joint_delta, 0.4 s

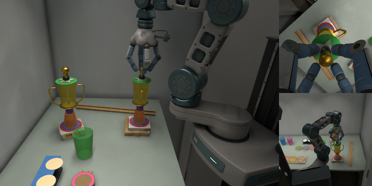R joints 37 16 -26 121 3 85 -50, 310 -268 300, 0 0 -100, 99 -11 0, 39, tips 0 -29 157, 29 0 157, 0 29 157, -29 0 158. Torso joints 587. Base. Camera 578 499 553, -29 -86 -41, -95 30 5

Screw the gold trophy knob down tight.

R585365492506459503105499t500499500i501500500m500501500r500500500
